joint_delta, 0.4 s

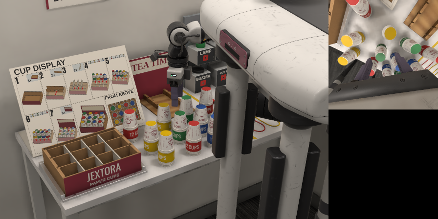R joints 42 102 -85 125 -77 87 21, 602 150 160, 1 1 -100, 88 -47 0, 64. Torso joints 631. Base. Camera -770 532 869, 86 -21 -47, -25 -97 -1

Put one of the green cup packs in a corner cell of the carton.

R501501501502501500501500 B480498500
